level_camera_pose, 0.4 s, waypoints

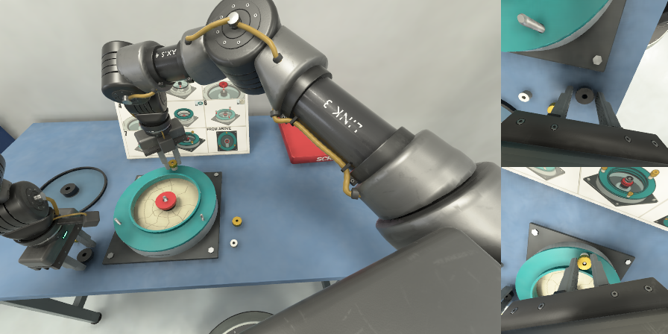R -225 445 417, 0 100 0, 82 0 58, 23. L -393 511 180, 0 100 0, 4 0 -100, 42. Base. Camera 526, 0 74 67, 100 0 0
R444611354500600500582500558023 L402628295500600500504500400042 B500500500

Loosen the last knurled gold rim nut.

R444611354500600500508500600000 L402623295500600500500500400042
